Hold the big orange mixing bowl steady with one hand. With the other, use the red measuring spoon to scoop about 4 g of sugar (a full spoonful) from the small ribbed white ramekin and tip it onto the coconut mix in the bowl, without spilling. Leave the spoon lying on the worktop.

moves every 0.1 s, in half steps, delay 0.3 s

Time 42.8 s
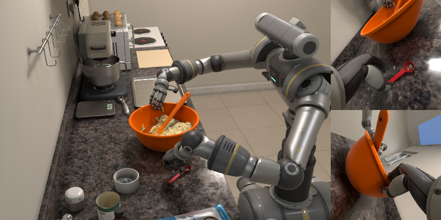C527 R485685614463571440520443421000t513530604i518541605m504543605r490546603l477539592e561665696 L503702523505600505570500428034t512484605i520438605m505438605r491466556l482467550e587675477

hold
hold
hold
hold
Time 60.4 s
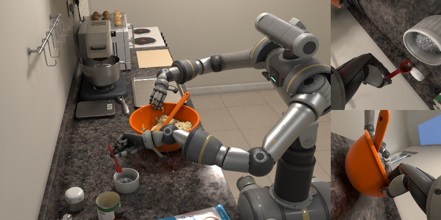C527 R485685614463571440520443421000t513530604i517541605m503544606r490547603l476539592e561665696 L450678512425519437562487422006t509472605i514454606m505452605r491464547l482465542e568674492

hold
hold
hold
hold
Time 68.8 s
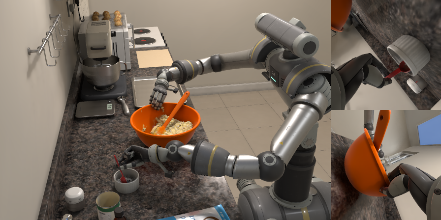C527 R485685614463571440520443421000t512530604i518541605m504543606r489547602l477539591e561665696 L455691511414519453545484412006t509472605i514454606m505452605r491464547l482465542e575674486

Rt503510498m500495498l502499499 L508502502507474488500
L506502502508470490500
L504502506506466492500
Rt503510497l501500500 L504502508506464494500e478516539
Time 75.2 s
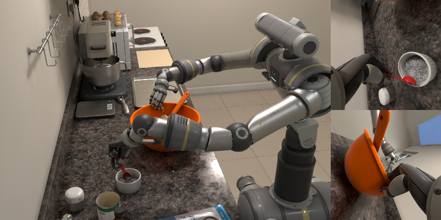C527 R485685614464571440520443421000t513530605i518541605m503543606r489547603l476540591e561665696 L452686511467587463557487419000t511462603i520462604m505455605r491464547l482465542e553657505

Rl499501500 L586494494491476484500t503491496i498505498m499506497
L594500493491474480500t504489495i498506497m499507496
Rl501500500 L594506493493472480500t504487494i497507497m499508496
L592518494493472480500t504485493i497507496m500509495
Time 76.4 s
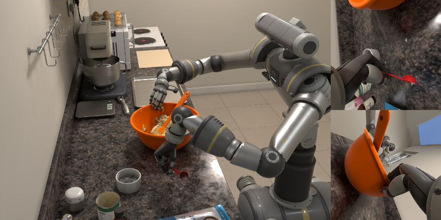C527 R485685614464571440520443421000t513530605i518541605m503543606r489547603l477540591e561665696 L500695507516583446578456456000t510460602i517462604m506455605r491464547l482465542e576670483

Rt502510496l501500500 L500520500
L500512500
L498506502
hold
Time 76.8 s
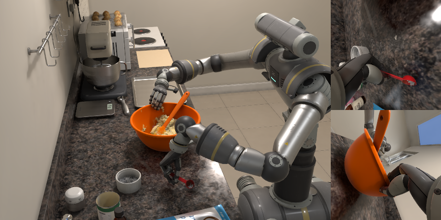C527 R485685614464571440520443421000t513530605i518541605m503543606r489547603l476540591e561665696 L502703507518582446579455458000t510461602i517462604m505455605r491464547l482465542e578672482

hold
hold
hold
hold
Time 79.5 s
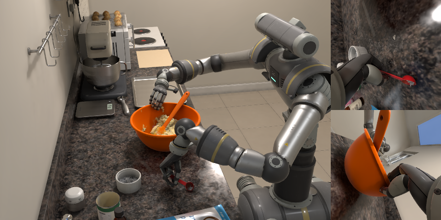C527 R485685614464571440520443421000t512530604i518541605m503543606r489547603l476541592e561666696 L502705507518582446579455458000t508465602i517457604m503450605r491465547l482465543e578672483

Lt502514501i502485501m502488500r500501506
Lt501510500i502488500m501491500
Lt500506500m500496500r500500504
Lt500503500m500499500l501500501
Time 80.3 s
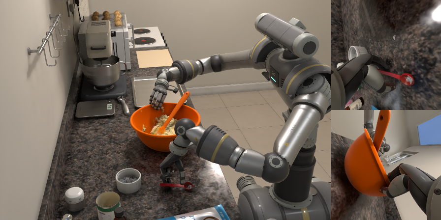C527 R485685614464571440520443421000t512530604i518541605m503543606r489547603l476541592e561666696 L502705507518582446579455458043t512488604i520433605m505433605r491466555l482467549e578672483

hold
Rr501496498l499500500
hold
Rl501500500
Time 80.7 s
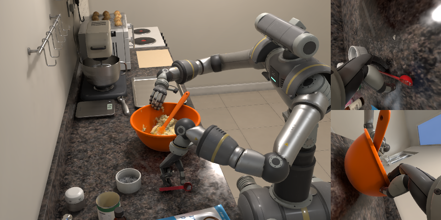C527 R485685614464571440520443421000t512530604i518541605m503543606r489547603l476541592e561666696 L502705507518582446579455458043t512488605i520433605m505433605r491466556l482467550e578672483

hold
hold
Rr500497499l499500500
hold
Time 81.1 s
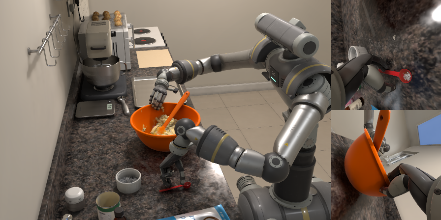C527 R485685614464571440520443421000t513530604i518541605m503543606r490547602l476541592e561665696 L502705507518582446579455458043t512488605i520433605m505433605r491466556l482467550e578672483

L500500502
Rt502510497l501500500 L500500506
L501500516
L503498528
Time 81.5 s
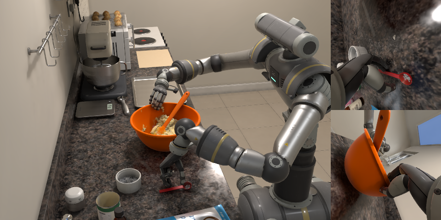C527 R485685614464571440520443421000t513530604i518541605m503543606r489547602l475541592e561665696 L502705507518582446579455458043t512488605i520433605m505433605r491466556l482467550e578672483

L504490534504506498500
L504480536510516498500
L503474524516522497500
L502472508518526495500
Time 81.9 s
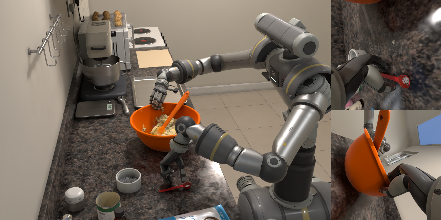C527 R485685614464571440520443421000t512530604i518541605m503543606r489547602l476541592e561666696 L503703513517583447577455454043t512488605i520433605m505433605r491466556l482467550e576673484

L500478498520530493500
L498484494520530493500
L498488492520528495500
L500492492520528495500
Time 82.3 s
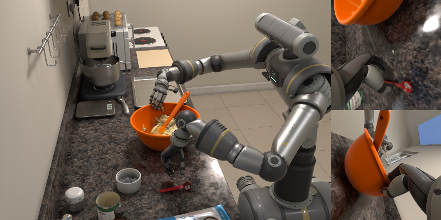C527 R485685614464571440520443421000t512530604i518541605m503543606r489547602l476541592e561665696 L503698516511589455565459436043t512488605i520433605m505433605r491466556l482467550e576671483

L500496492520530495500
L500498492518530495500
L498500490518530495500
L498500490520528495500
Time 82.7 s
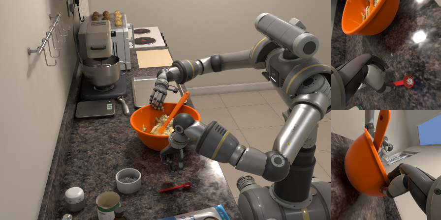C527 R485685614464571440520443421000t512530604i518541605m503543606r489547602l476541592e561666696 L502697514505595468545469416043t512488605i520433605m505433605r491466556l482467550e577670482

L498500490520528493500
L498500490518530493500
L498502490518530495500
L498502490520528495500
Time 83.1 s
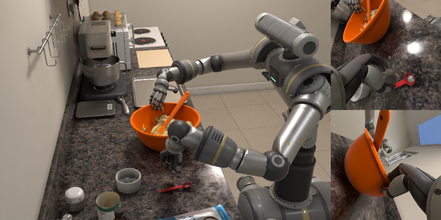C527 R485685614463571440520443421000t512530604i518541605m503543606r489547602l476541592e561666696 L502697512504598481524481405043t512488605i520433605m505433605r491466556l482467550e576670482

L498502490518528495500
L498502492516528495500
L498502494514522495500
L498500494510514496500
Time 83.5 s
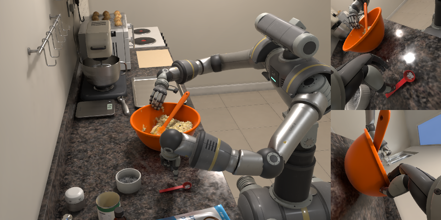C527 R485685614463571440520443421000t512530604i518541605m503543606r489547602l476541592e561665696 L501697511505600494501494400043t512488605i520433605m505433605r491466556l482467550e572669485

L500500498504508498500
hold
L500500500
hold
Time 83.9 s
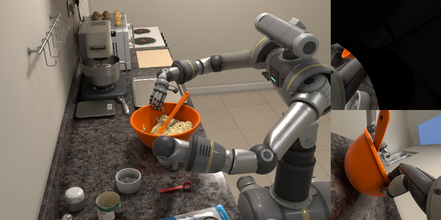C527 R485685614464571440520443421000t512530604i518541605m503543606r489547602l476541592e561665696 L501697510507600500491500400043t512488605i520433605m505433605r491466556l482467550e569668488

hold
hold
hold
hold
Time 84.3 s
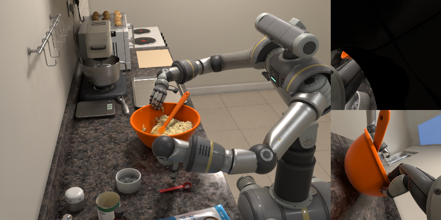C527 R485685614464571440520443421000t512530604i518541605m503543606r489547602l476541592e561665696 L501697510507600500491500400043t512488605i520433605m505433605r491466556l482467550e569668488

hold
hold
hold
hold
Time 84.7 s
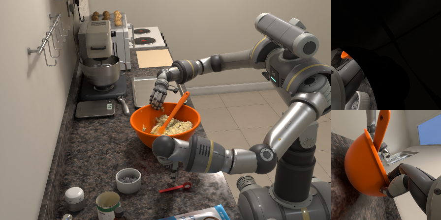C527 R485685614464571440520443421000t512530604i518541605m503543606r489547602l476541592e561666696 L501697510507600500491500400043t512488605i520433605m505433605r491466556l482467550e569668488

hold
hold
hold
hold
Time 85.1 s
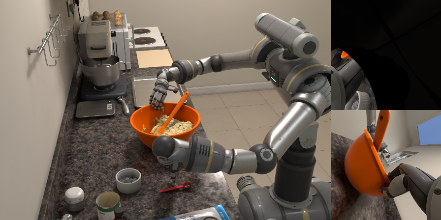C527 R485685614464571440520443421000t512530604i518541605m503543606r489547602l476541592e561666696 L501697510507600500491500400043t512488605i520433605m505433605r491466556l482467550e569668488

hold
hold
L498500498500496500500t500499500i500501500m500501500
L496502494500490500500t500495500i500504500m500505500
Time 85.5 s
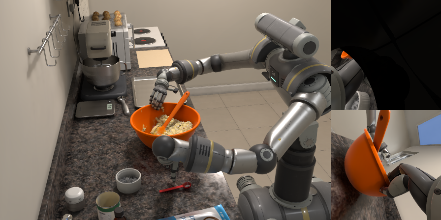C527 R485685614464571440520443421000t512530604i518541605m503543606r489547602l476541592e561665696 L501697510507600500491500400043t512488605i520433605m505433605r491466556l482467550e569668488

L494504490500484500500t500496500i500501500m500502500
L493506486500478500500t501490499i500505500m500504499r500500498l501500499
L491514484500474500500t500499500i500502500m500502500r500501500l501501500
L491522486500476500500t500495500i500503500m500503500
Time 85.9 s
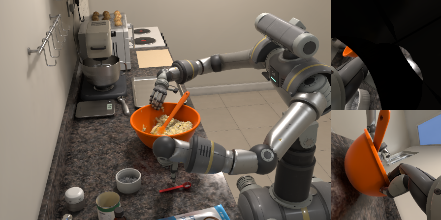C527 R485685614464571440520443421000t512530604i518541605m503543606r489547602l476541592e561665696 L500698509507600500501500400036t513485605i520435605m505436605r491466556l482467550e570668487

L494530492500482500500t500503500i500500501m500500501r500500501l500500501
L498538496500490500500t500502500i500500501
L500536498i500499500
L500528500i500500499
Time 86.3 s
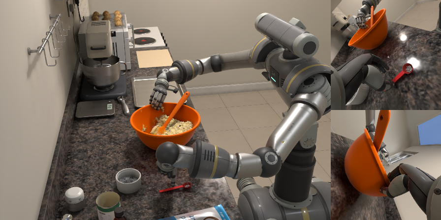C527 R485685614464571440520443421000t512530604i518541605m503543606r489547602l476541592e561665696 L499702506507600501515500401030t513481604i520438605m505438605r491467556l482467550e573670486

L498520500
L500516500
L500510500
L500508500
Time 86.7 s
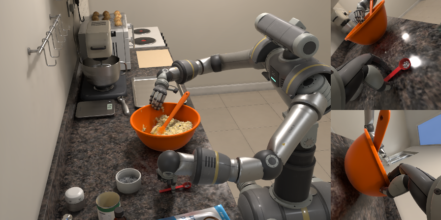C527 R485685614464571440520443421000t512530604i518541605m503543606r489547602l476541592e561665696 L499708506507600501517500401033t513483604i520438605m505438606r491466556l482467550e573673487

hold
hold
hold
hold
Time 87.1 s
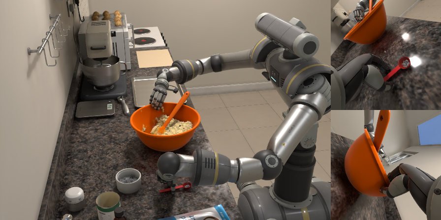C527 R485685614464571440520443421000t512530604i518541605m503543606r489547602l476541592e561666696 L499709506506600502517501401032t513483604i520438605m505438605r491466556l482467550e573673487

hold
L500504498t500499500m500501500
L500502496t500495500i500504500m500504500
hold
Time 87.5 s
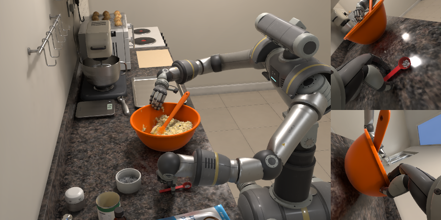C527 R485685614464571440520443421000t512530604i518541605m503543606r489547602l476541592e561666696 L499709506506600502517501401033t513483604i520438605m505438605r491466556l482467550e573673487

Lt500496500i500504500m500504500
Lt500496500i500504500m500504500
Lt500496500i500504500m500504500
Lt500496500i500504500m500504500
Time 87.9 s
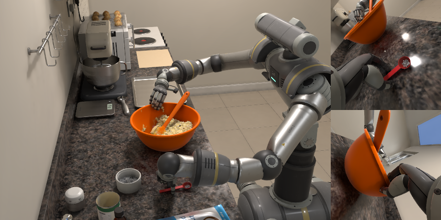C527 R485685614464571440520443421000t512530604i518541605m503543606r489547602l476541592e561666696 L499709506506600502517500401024t513479604i520442605m505442605r491466556l482467550e573673487

Lt500496500i500504500m500504500
Lt500495500i500504501m500504501
Lt500495500i500504501m500504501
Lt500494500i500505500m500504500
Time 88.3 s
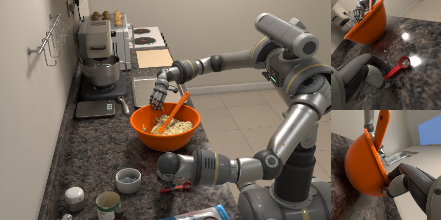C527 R485685614464571440520443421000t512530604i518541605m503543606r489547602l476541592e561665696 L499709505506600501517500401016t513476605i520447605m505447605r491466556l482467550e573673487

Lt500495500i500507499m500505500
Lt500500499i500502499m500503500
Lt500494498i499504499m500502499r500500499
Lt501488496i499505498m500503498r500500498l500500498
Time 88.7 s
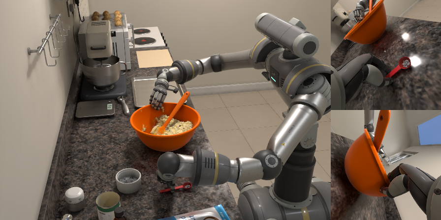C527 R485685614464571440520443421000t512530604i518541605m503543606r489547602l476541592e561666696 L498709506506600501517500401009t513472605i520451606m505451606r491466556l482467550e573673487

Rt503510497i500496498m501493496 Lt501485495i499506498m499504498r500500497
Li499507498m499505498l501500498
Lr500500498l501499498
Li498507497r500500498
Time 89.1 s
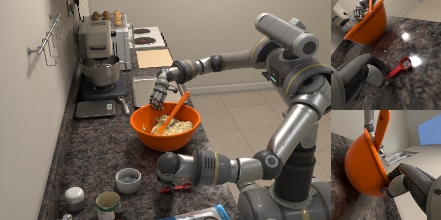C527 R485685614464571440520443421000t512530604i518541605m503543605r489547602l476541592e561666696 L498709506506600501517500401008t513471604i520451606m505450605r491466554l482467549e573673487

Lr500500498l500500498
hold
Lr500500498l500500498
hold
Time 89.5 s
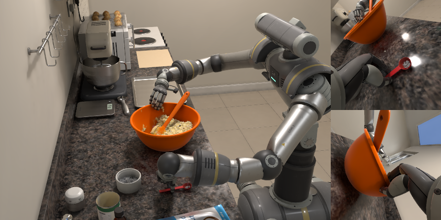C527 R485685614463571440520443421000t513530604i518540604m504543605r489547602l476541592e561666696 L499709506506600501517500401007t512471604i520451606m505450605r492466552l482466546e573673487

hold
Lt502488496r500499498l500499498
hold
hold
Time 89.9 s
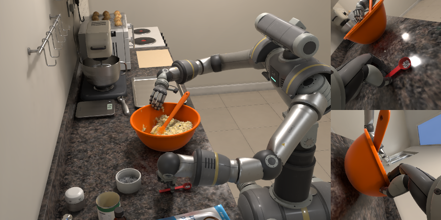C527 R485685614463571440520443421000t513529604i518540604m504543605r489547602l476541592e561666696 L499709506506600501517500401007t512471604i520451605m505450605r492466550l482466545e573673487

hold
Lr500499499
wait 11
L500498500
Rt504510497i499497499m500494497 L500492500
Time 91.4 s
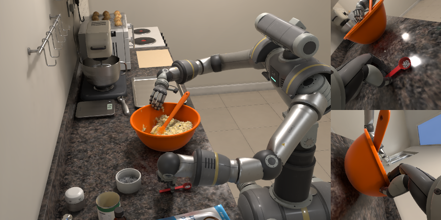C527 R485685614463571440520443421000t513530604i518540604m504543605r489547602l476541592e561666696 L499709506506600501517500401007t513471604i520451605m505451605r492465547l482465543e573673487

L500476500500500502500
L498458500498498506500e505482486
L490438498494496510500
L478428499491494516500
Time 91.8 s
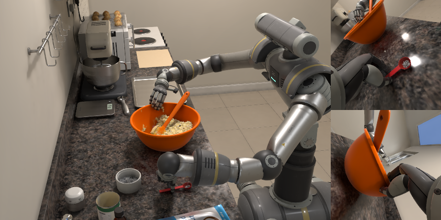C527 R485685614463571440520443421000t513529604i518541605m504543605r489547602l476541592e561665696 L499707506506600501517500401007t513471604i520451605m505450605r492465547l482465543e573672486

L462436502487492523500
L448450503485490527500
L442462505485490529500
L440470505485490529500
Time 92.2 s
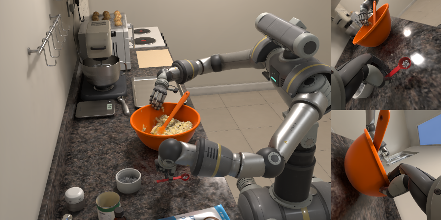C527 R485685614464571440520443421000t513529604i518541605m504543605r489547602l476541592e561665696 L493693505494600495522496402007t513471604i520451605m505450605r492465547l482465543e573667484

L440476505485490529500
L442480503485490529500
L444482505483490529500
L446486507483490529500
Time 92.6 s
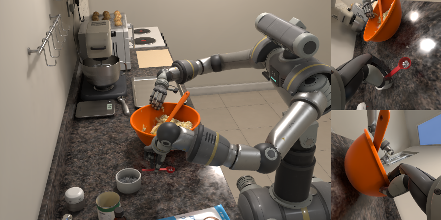C527 R485685614463571440520443421000t513529604i518541605m504543605r489547602l476541592e561665696 L480685506474595482530491405007t513471604i520451605m505450605r492465547l482465543e569664486

L448492507485490529500
L448494507485492529500
L450496506483492529500
L450496506483490529500
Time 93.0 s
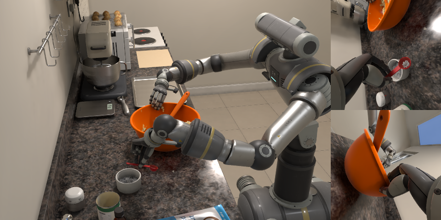C527 R485685614463571440520443421000t513529604i518541605m504543605r489547602l476541592e561665696 L467682507456584469540488409007t513471604i520451605m505450605r492465547l482465543e566664489

L452498508485490529500
L456500506487492527500
L468500506491494518500
L480498503493496512500
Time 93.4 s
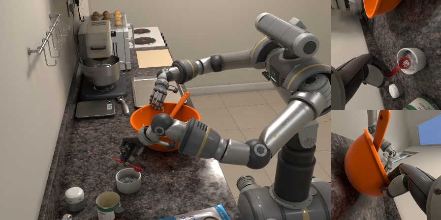C527 R485685614463571440520443421000t513529604i518541605m504543605r489547602l476541592e561665696 L457680507443571458548487413007t513471604i520451605m505450605r492465547l482465543e564666493

hold
hold
hold
hold
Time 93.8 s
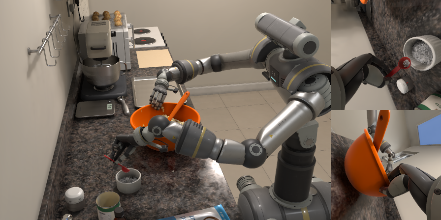C527 R485685614463571440520443421000t513529604i518541605m504543605r489547602l476541592e561665696 L451680508437560451553487416007t513471604i520451605m505450605r492465547l482465543e563668495

hold
Lm500506497r500499499
L498500500
hold
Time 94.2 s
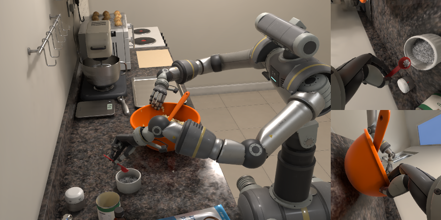C527 R485685614463571440520443421000t513529604i518541605m504543605r489547602l476541592e561665696 L451680508437560451553488416007t513471604i520451605m505450605r492465547l482465543e563668495

hold
hold
hold
hold
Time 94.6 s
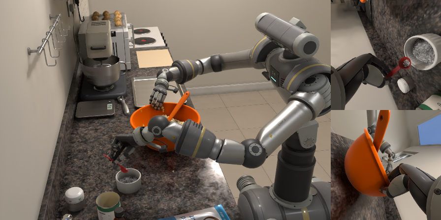C527 R485685614464571440520443421000t513529604i518541605m504543605r489547602l476541592e561665696 L450680508437560451553487416007t513471604i520451605m505451605r492464547l482465543e563667495

hold
Rt502510497r501496498
hold
hold
Rr500497499
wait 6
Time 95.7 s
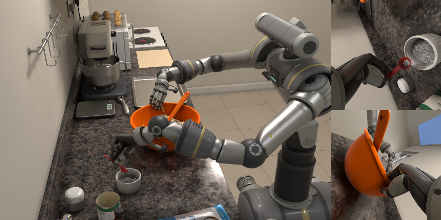C527 R485685614464571440520443421000t513529604i518541605m504543605r490547602l476541592e561665696 L450680508437560451553487416007t513471604i520451605m505451605r492464547l482465543e563667495

hold
hold
hold
L500502502496498504500
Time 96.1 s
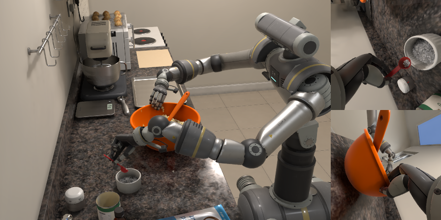C527 R485685614464571440520443421000t513529604i518541605m504543605r490547602l476541592e561665696 L451680508437560451553487416007t513471604i520451605m505451605r492464547l482465543e563667495

L502502504492496508500
L502502508487496515500
L503502512481494523500
L505504516479492527500
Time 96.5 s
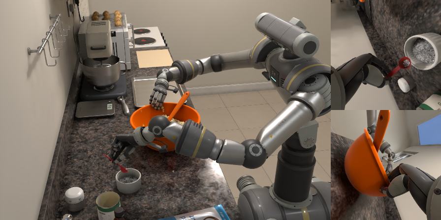C527 R485685614464571440520443421000t513529604i518541605m504543605r490547602l476541592e561665696 L451680509436557449555487417007t513471604i520451605m505451605r492464547l482465543e564669495

L505506518477492527500
L505512518477494527500
L505520518479494525500
L505532514483496521500
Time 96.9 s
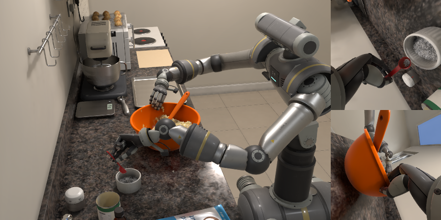C527 R485685614464571440520443421000t513529604i518541605m504543605r490547602l476541592e561665696 L451680512429532437562485423007t513471604i520451605m505451605r492464547l482465543e567676496

L502540510487498515500
L502538504490498508500
L500530502494498504500
L500524502498500502500
